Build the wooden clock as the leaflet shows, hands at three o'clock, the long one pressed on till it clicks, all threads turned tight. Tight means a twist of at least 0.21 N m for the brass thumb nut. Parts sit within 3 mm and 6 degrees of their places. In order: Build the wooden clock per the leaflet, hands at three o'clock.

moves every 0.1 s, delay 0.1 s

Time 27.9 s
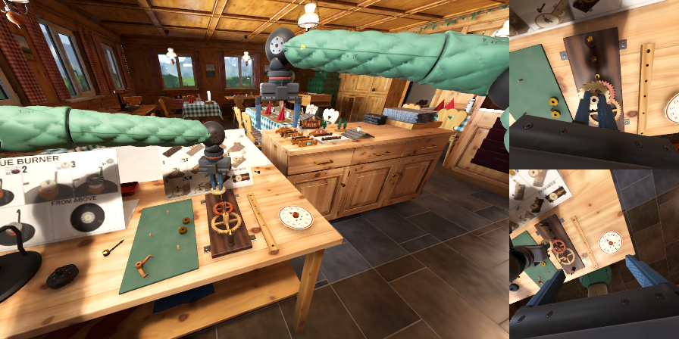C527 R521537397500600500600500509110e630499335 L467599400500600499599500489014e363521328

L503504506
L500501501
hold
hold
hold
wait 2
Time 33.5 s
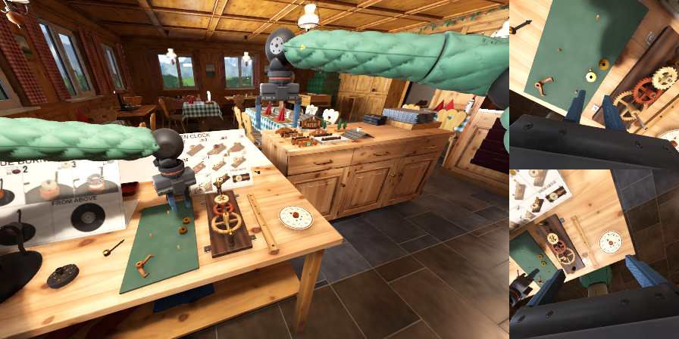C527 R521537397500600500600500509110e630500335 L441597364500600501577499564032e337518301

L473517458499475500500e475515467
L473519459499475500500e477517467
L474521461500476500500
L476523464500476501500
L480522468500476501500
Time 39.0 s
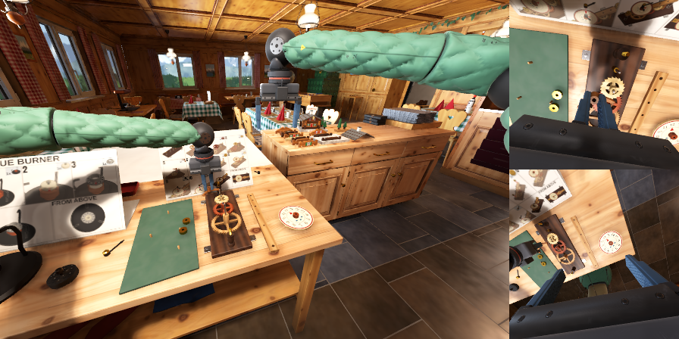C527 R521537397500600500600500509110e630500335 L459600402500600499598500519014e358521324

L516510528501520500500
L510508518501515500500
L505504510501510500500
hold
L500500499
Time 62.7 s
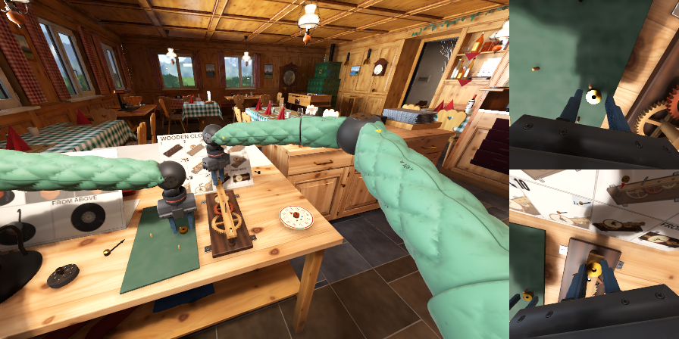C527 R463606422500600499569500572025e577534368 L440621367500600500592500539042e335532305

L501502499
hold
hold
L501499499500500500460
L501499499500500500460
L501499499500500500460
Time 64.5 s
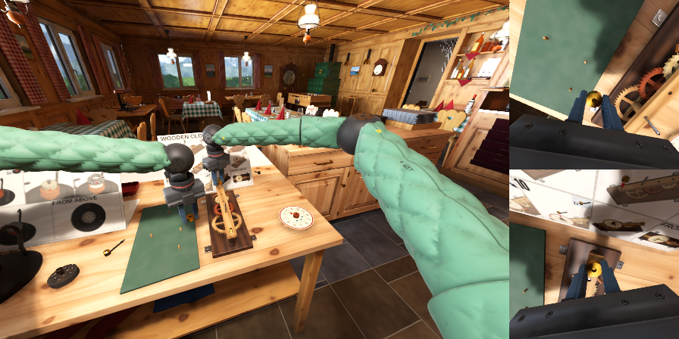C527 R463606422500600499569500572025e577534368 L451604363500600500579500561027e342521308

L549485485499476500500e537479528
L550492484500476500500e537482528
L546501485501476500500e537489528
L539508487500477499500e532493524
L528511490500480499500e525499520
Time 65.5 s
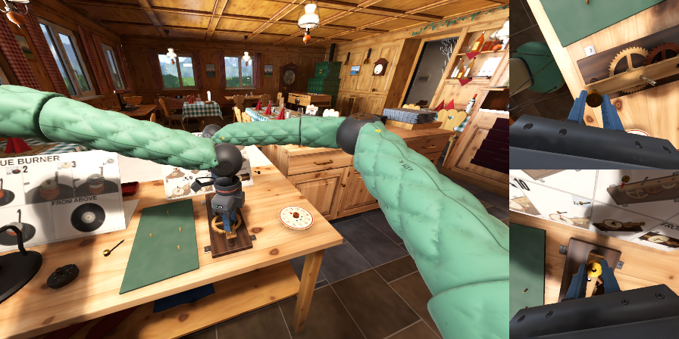C527 R462606422500600499569500572025e576534368 L484602352500600500526500597027e368507325

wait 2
L501500499
L501501500
L501502500
L501503499
L501503499
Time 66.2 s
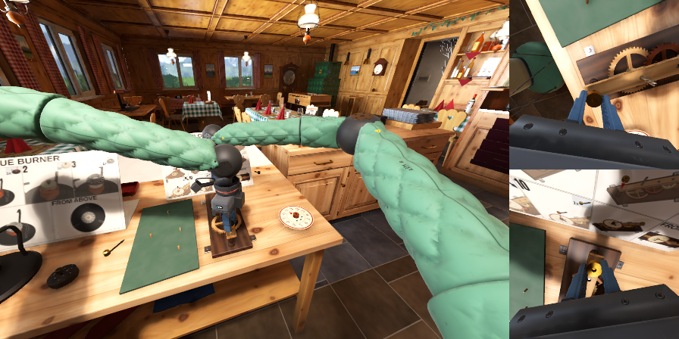C527 R462606422500600499569500572025e576534368 L484602352500600500526500597027e368508326

L501503499
L501503499
L501504499
L501504499
L501504499
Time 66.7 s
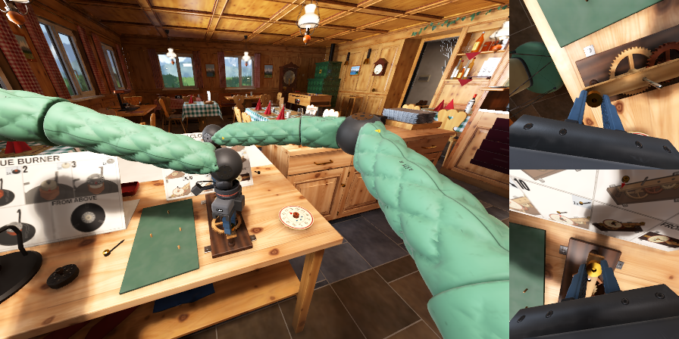C527 R463606422500600500569500572025e576534368 L484605352500600500526500597027e368509326

hold
L501501500
hold
hold
R501502499500516500500 L501501500500516500500
R501502499501534500500e494499500 L501501500500534500500e497513505
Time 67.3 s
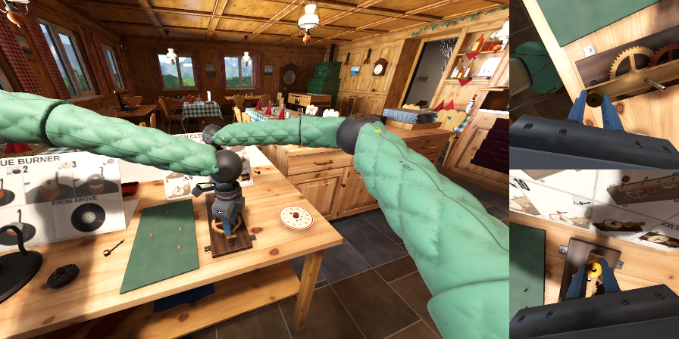C527 R463606422500600500571500570025e576534368 L484606352500600500528500596027e368510327

R501502499501546500500 L501501500500546500500
R501502499500552500500 L501501500500553500500e496519506
R501502499500555500500 L501501500500555500500
R501502499500556500500e492494499 L501501500500556500500e496518505
R501502499500556500500 L501501500500556500500
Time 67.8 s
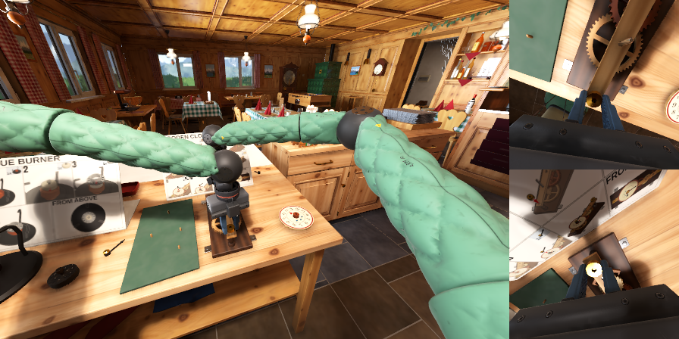C527 R462606422500600500599500489025e575530367 L484606352500600500593500538027e366516328

R501502499500555500500 L501501500500556500500e497517505
R501502499500556500500 L501501500500557500500
R501502499500557500500e489492499 L501501500500557500500e498517505
R501502499500557500500 L501501500500557500500
R501502499500556500500 L501501500500556500500e497516504
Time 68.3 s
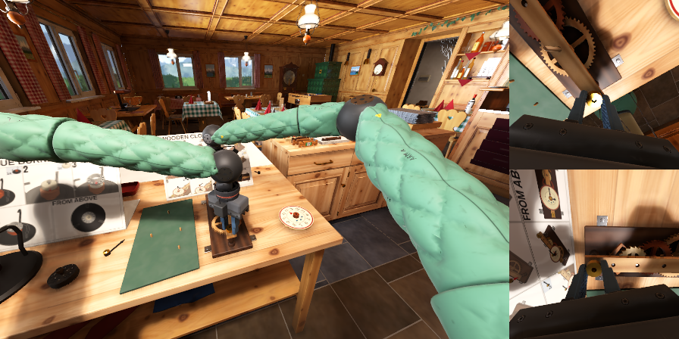C527 R462606422500600500543500410025e573523366 L484606352500600500581500441027e364522330

R501502499500556500500 L501501500500556500500
R501502499500557500500e487491498 L501501500500558500500e498515503
R501502499500556500500 L501501500500557500500
R501502499500557500500 L501501500500557500500e498514503
R501502499500557500500 L501501500500557500500
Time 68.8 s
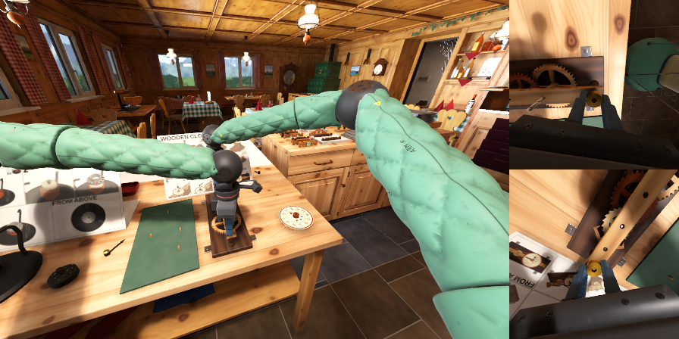C527 R462606422500600500446500416025e569515363 L484606352500600500491500400027e362528331

R501502499500556500500e483489496 L501501500500556500500e498514503
R501502499500557500500 L501501500500557500500
R501502499500555500500 L501501500500556500500e499512503
R501502499500555500500 L501501500500556500500
R501502499500556500500 L501501500500557500500e500514503
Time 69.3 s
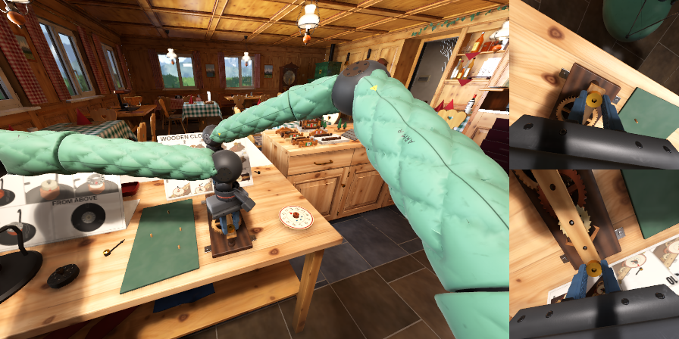C527 R462606422500600500400500501025e564505360 L484606352500600500411500455027e362533331

R501502499500557500500 L501501500500557500500
R501502499500556500500e476489493 L501501500500556500500e499512502
R501502499500556500500 L501501500500557500500
R501502499500556500500 L501501500500557500500e499511502
R501502499500557500500 L501501500500557500500
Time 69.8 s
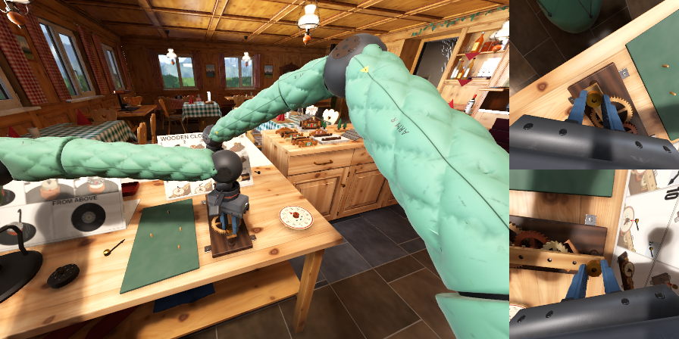C527 R463606422500600500449500586025e555495354 L484606353500600500415500553027e361538332

R501501499500550500500e485501499 L501501500500550500500e499510502
R501501499500540500500e501514508 L501501500500540500500
R501501499500526500500e505517511 L501501500500526500500
hold
hold
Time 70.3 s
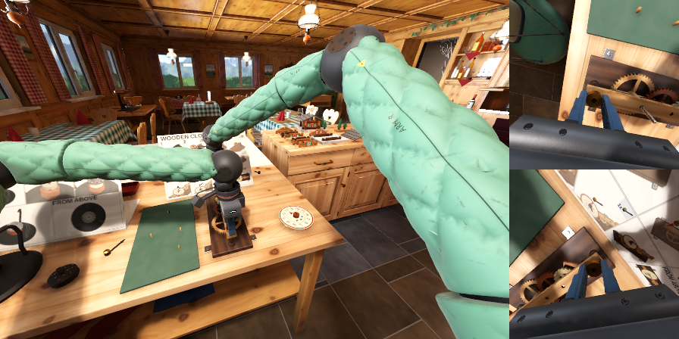C527 R463606422500600500516500599025e552492352 L484606352500600500469500595027e361540333

hold
R501498499 L501499499
hold
hold
hold
L501498499
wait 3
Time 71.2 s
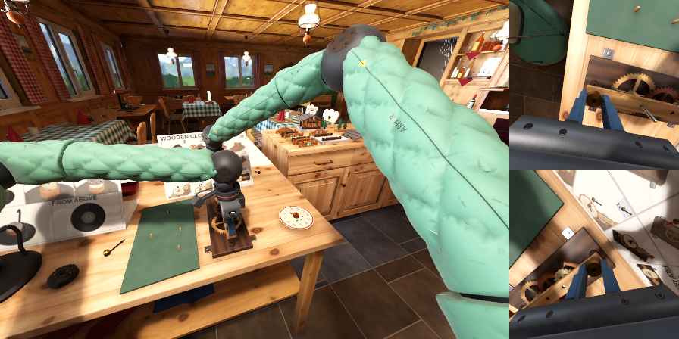C527 R463606422500600500516500599025e553492352 L484606352500600500470500595027e361540332

R501498499500500500511 L501499499500500500510
L501499499500500500509
hold
hold
R501499498500498500500 L501499499500498500500
R501500499500487500500 L501500499500486500500
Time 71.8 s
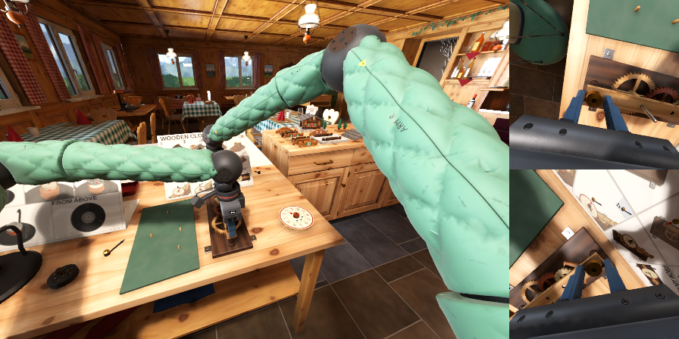C527 R463606422500600500516500599036e553492352 L484606352500600500470500595036e361540332

R501502500500473500500e512529517 L501501500500470500500
R501502500500460500500e521538522 L501501500500456501500e501498500
R502501500500452500500 L501499500500448501500
R501498499500449501500 L502498499500445500500e502496500
R500498498500447500500 L501498498500443500500
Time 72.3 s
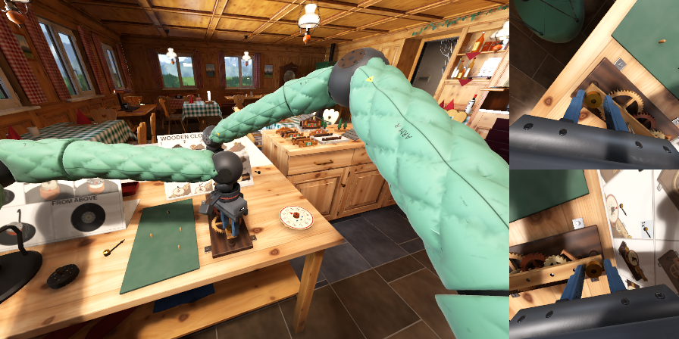C527 R463607422500600500463500593036e561501357 L484607352500600500422500562036e361539332

R501498499500448500500 L500498499500444500500e500495499
R500499499500448500500 L500499499500444500500
R501499499500449500500 L501499499500444501500e503495501
R502500499500449500500 L502499499500444501500
R501499499500449500500 L502498500500444500500e502495500
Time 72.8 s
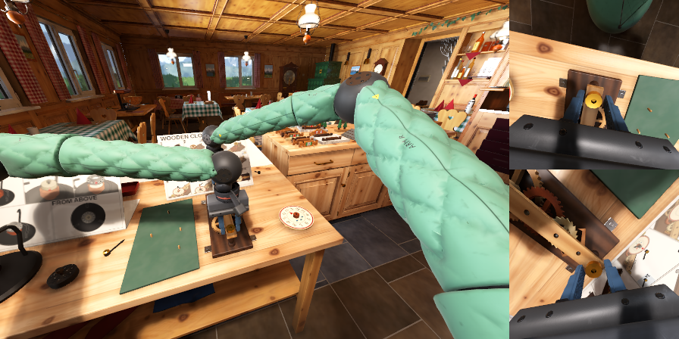C527 R463607422500600500402500522036e568511362 L484607352500600500407500464036e362534331

R501499499500447501500e502523508 L501499499500443500500
R501498499500448500500 L500499499500444500500
R501498499500449500500 L501499499500444501500e503495501
R500498499500449500500 L501498499500444501500
R501499499500448500500 L501498499500444500500e503493500
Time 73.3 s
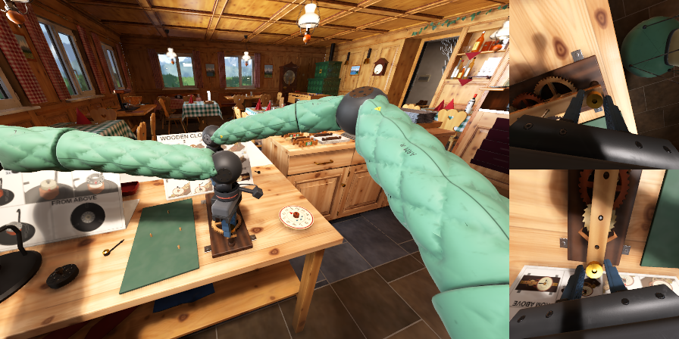C527 R463607422500600500426500433036e572519364 L484607352500600500484500401036e362529330

R501499499500447500500 L501499499500443500500
R501498499500448501500 L501498499500444500500e503493500
R501499499500448500500 L501499499500444500500
R501499499500448500500e497517505 L501499499500443500500e503492499
R500499499500449500500 L501499499500444500500
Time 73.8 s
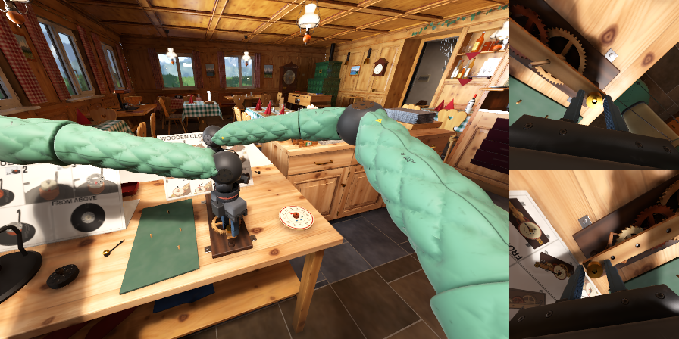C527 R463607422500600500512500401036e575527366 L484607352500600500577500436036e363524330

R501498499500448500500 L501498499500443500500e505493500
R501498499500447500500 L501498499500443500500
R501499499500449500500 L501498499500445500500e503491499
R501499499500455500500 L501499499500451500500
R502498499500464500500 L501498499500461500500
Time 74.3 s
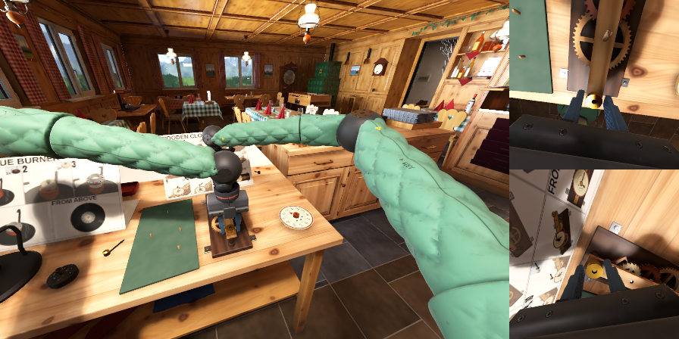C527 R462607422500600500587500451036e576533367 L484607352500600500595500532036e365517328

R501498499500480500500 L501499499500478500500
R501499499500493500500
hold
hold
R501498499500500500464 L501499499500500500464
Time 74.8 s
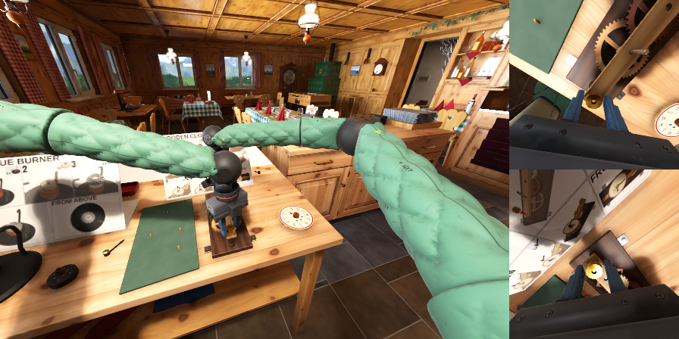C527 R463607422500600500599500484036e577535368 L484607352501600500577500564036e366515328

hold
hold
hold
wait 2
R501499499500502500500e494503501 L501498499500502501500
R501499499500514500500e493501501 L501498499500515501500e501504503
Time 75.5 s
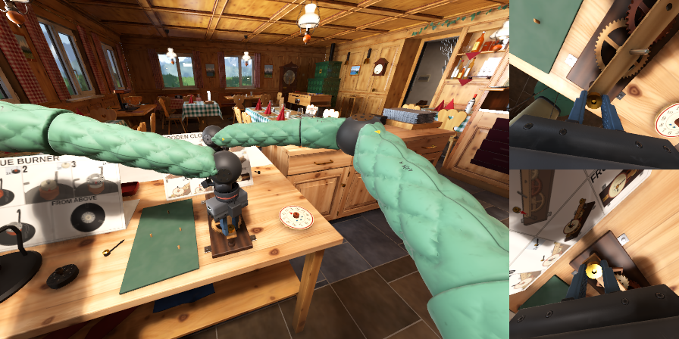C527 R463607422500600500599500484025e576535368 L484607352501600500577500564026e366516328

R501499499500528500500 L501499499500530500500
R501499499500540500500 L501499499500544500500e499515505
R501499499500548500500 L501499499500552500500
R501499499500551500500e492495500 L501499499500556500500e498518505
R501499499500551500500 L501499499500556500500
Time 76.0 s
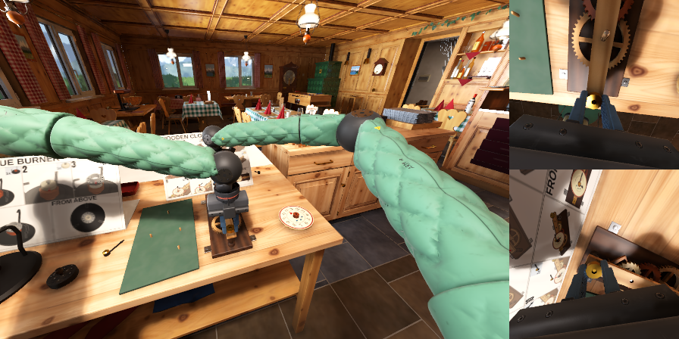C527 R462607422500600500575500434025e575531367 L484607352500600500599500510025e365519329

R501499499500553500500 L501499499500557500500e497515504
R501499499500552500500 L501499499500556500500
R501499499500551500500 L500499499500556500500e497515503
R500499499500552500500 L500499499500557500500
R500499499501552500500e489492499 L500499499500557500500e498514503
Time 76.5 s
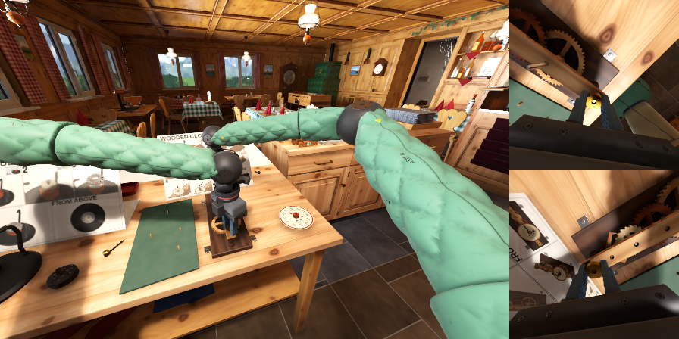C527 R463607422500600500491500400025e574526366 L484607352500600500559500420025e363525330

R501499500501553500500 L500499499500558500500
R501499500500552500500 L500499500500557500500e499513503
R501499500500553500500 L500499500500557500500
R501499500500552500500e487491497 L500499500500557500500e498513503
R501499500500551500500 L500499500500556500500
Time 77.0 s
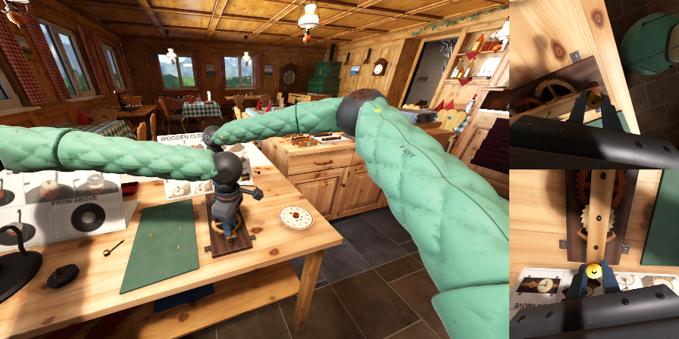C527 R462607422500600500413500451025e571519365 L484607352500600500460500408025e362531331

R501499500500552500500 L500499500500557500500e499512502
R501499500500553499500 L500499501500557500500
R501499500500553499500 L500499501500557500500e499512502
R501499500500553500500 L500499501500557500500
R501499500500552499500 L501499501500556500500e498511502
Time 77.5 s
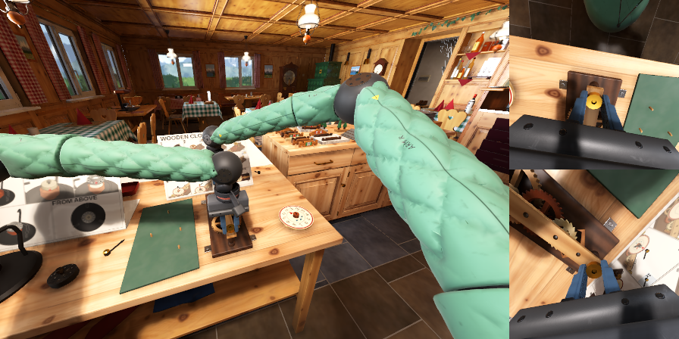C527 R462607422500600500409500542025e567510362 L484607352500600500401500488025e361536332

R502499500500551499500e482488495 L501499501500556500500
R501499500500551500500 L501499501500556500500
R501499500500551500500 L501499501500556500500e500511502
R502499500500544499500 L501499501500548500500
R502498500500535499500 L502499500500538500500
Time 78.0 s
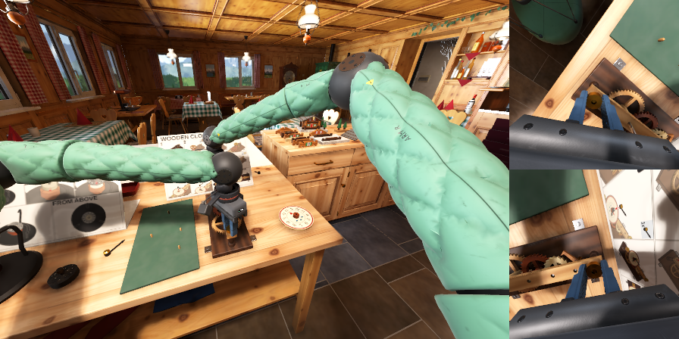C527 R462607422500600500482500598025e560501358 L484607352500600500439500579025e361540332

R501498499500521499500 L502499500500523500500
hold
hold
hold
hold
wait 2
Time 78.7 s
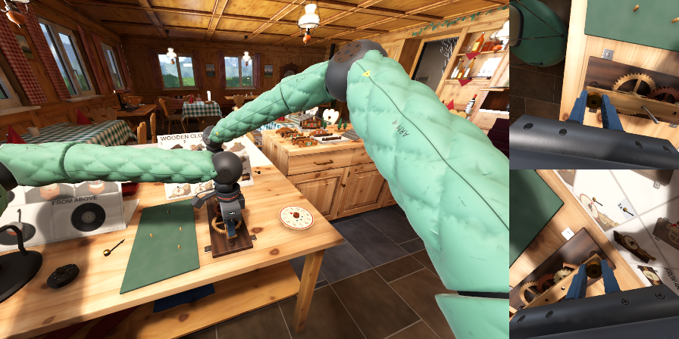C527 R463607422500600500515500599025e557497355 L484607352500600500472500596025e361542332

hold
L501499499500500500500
hold
hold
hold
R501498499500500500511 L501499499500500500511
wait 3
R501498499500495500500 L501498499500495500500
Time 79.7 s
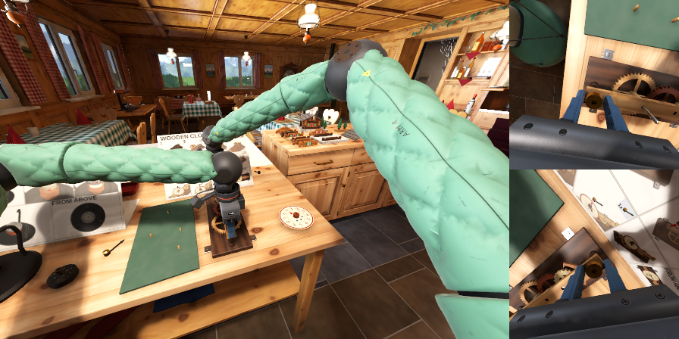C527 R463607422500600500515500599036e557497355 L484607352500600500472500596036e361542332

R501498499500481500500 L502498500500480500500
R502499499500465500500 L502498500501464500500
R502500499500453500500 L502499500501453500500e500498500
R501499499500447501500 L501499500500447500500
R501498498500444501500 L501499499500444500500e502495500
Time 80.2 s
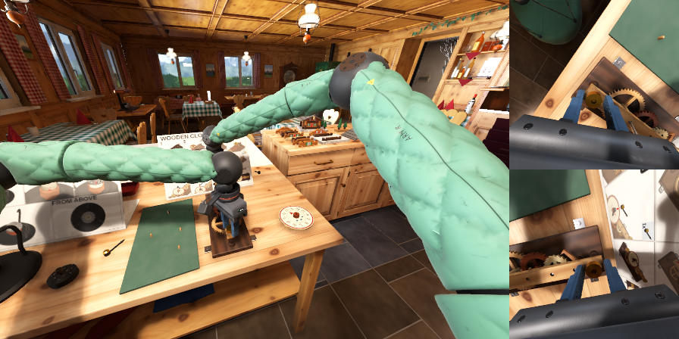C527 R462607422500600500460501592036e561502358 L484607352500600500425500566036e361541332

R501498499500443500500 L501499499500443500500
R501499499500443500500 L501498499500443500500e502496500
R501499499500444500500 L501498499500444500500
R501498499500443501500e504524509 L501498499500443500500e502494500
R501498499500444501500 L501499499500444500500
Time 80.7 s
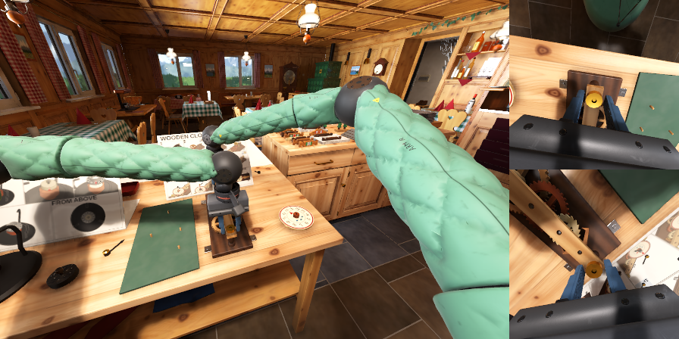C527 R462607421500600500401500513036e568513362 L484607352500600500405500469036e361536331

R501498499501443500500 L501499499500442500500e502494500
R501499499500444500500 L501499499500443501500
R500499499500443500500 L501498499500443501500e503494501
R501499499500442500500 L501499499500443500500
R501499499500442500500e500521506 L501498499500442500500e502494499
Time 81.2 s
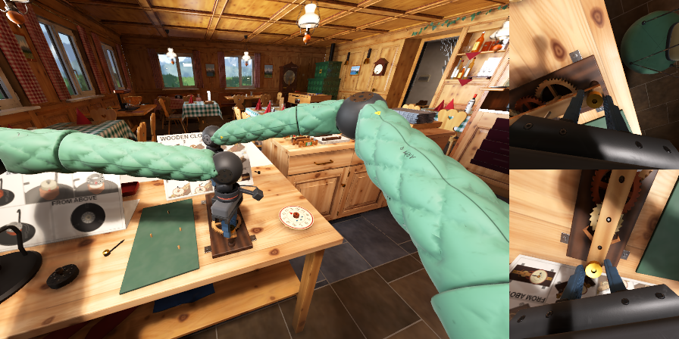C527 R462607421500600500439500420036e572521365 L484607352500600500480500402036e362532331

R501499499500444500500 L501498499500444500500
R501498499500443501500 L502498499500443500500e503493500
R501498499500444500500 L501499499500444500500
R501499499500444500500e497518505 L501499499500443500500e502493500
R501499499500443500500 L501499499500443500500
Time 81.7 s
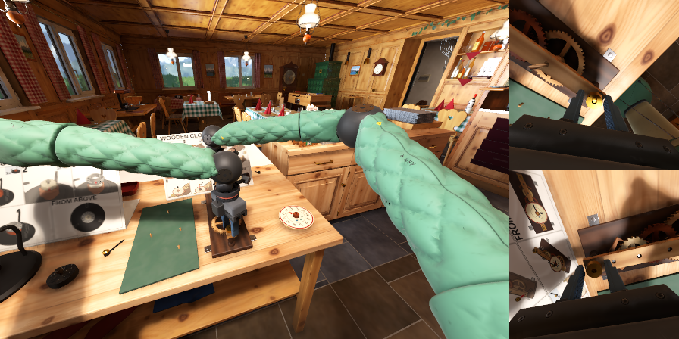C527 R462607422500600500538500407036e575528367 L484607352500600500574500432036e363526330

R501498499500443500500 L501498499500443500500e503493500
R501499499500447500500 L501498499500447500500
R501498499500455500500 L501499499500455500500e503495500
R501499499500465500500 L501499499500465500500
R501499499500482500500 L501498499500482500500
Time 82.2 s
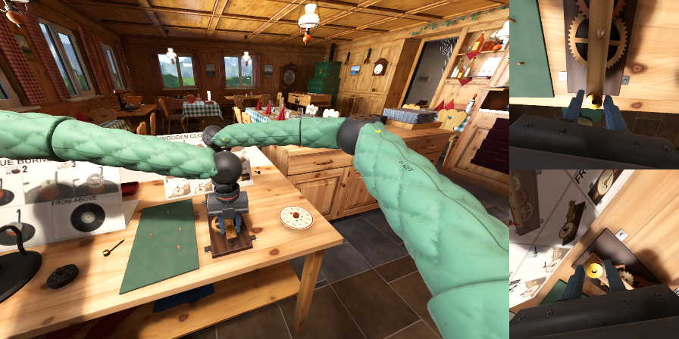C527 R462607422500600500597500475036e576534368 L484607352500600500598500519036e364521329

hold
R501498499
hold
hold
R501498499500500500464 L501499499500500500464
hold
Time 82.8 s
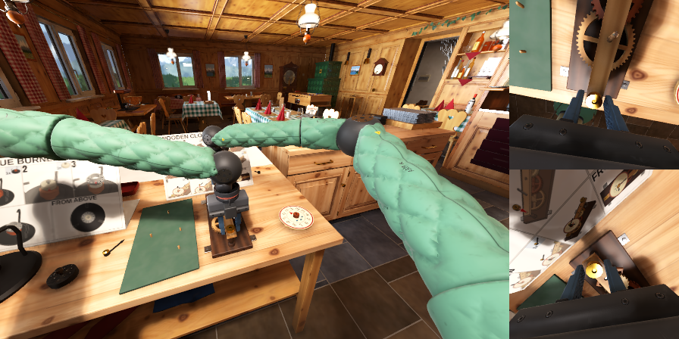C527 R462607421500600500599500485036e577535368 L484607352500600500596500529036e364520329

hold
hold
hold
R501498499500512500500e493501501 L501499499500512500500
R501498499500528500500 L501499499500528500500
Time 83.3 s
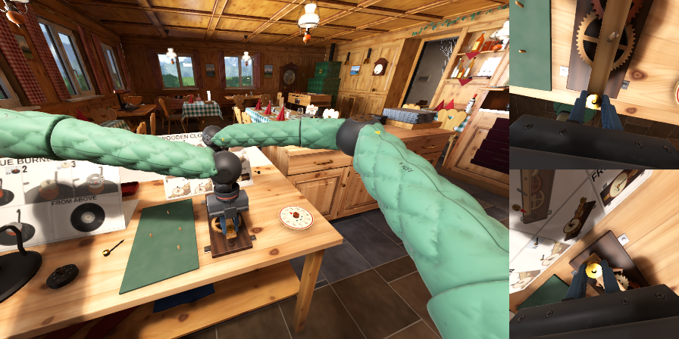C527 R462607421500600500599500483025e576535368 L484607352500600500596500528025e364520329

R501498499500542500500 L501499499500542500500e499512504
R501498499500551500500 L501499499500551500500
R501498499500556500500e492495500 L501499499500556500500e498515504
R501498499500558500500 L501499499500558500500
R501498499500558500500 L501499499500558500500e498516504
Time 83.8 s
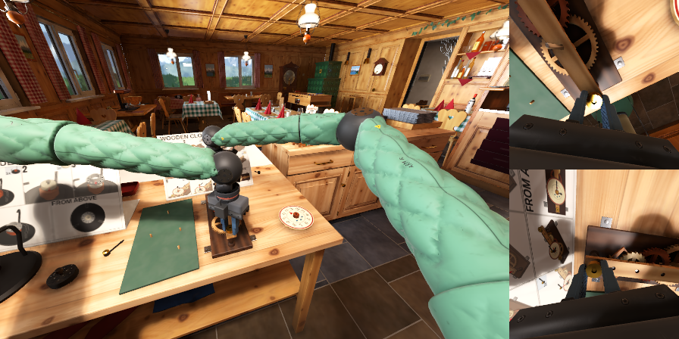C527 R462607421500600500553500415025e575531367 L484607352500600499584500446025e363524330

R501498499500557500500 L500499499500557500500
R501498499500557500500e490492499 L500499499500558500500e498514503
R501498499500557500500 L500499500500557500500
R501498499500557500500 L500499500500557500500e497512502
R501498499500557500500 L500499500500557500500
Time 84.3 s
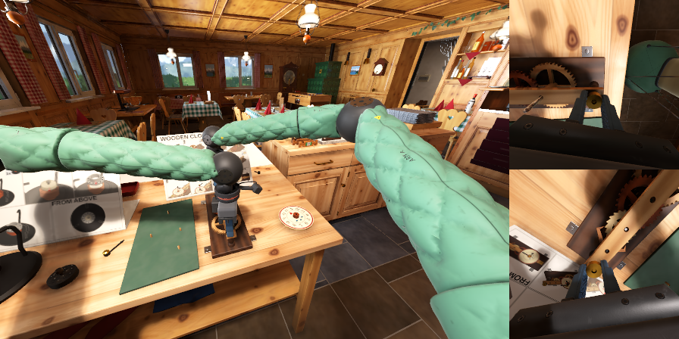C527 R462607422500600500453500412025e573524366 L484607352500600500495500400025e362530331

R501498498500556500500e488491498 L500499500500556500500e498513502
R501498498500558500500 L500499500500558500500
R501498498500557500500 L500499500500557500500e497513502
R501498498500556499500 L500499500500556500500
R501498498500557500500 L500499501500557500500e499511502
